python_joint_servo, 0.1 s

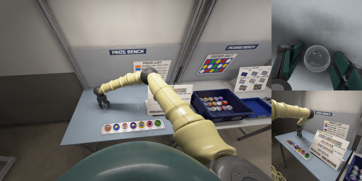R joints 86 -1 62 73 95 62 -102, 740 219 18, 0 0 -100, 8 100 0, 66. Torso joints 836. Base. Camera 130 -14 826, 69 -12 -71, -17 -99 0
arm.servo_j([1.502, -0.017, 1.083, 1.276, 1.651, 1.086, -1.773])
arm.gripper.move(0.066)
torso.move(0.836)
base.move(0.000, 0.000, 0.000)

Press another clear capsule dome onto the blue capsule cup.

arm.servo_j([1.503, -0.016, 1.083, 1.276, 1.651, 1.087, -1.773])
arm.gripper.move(0.046)
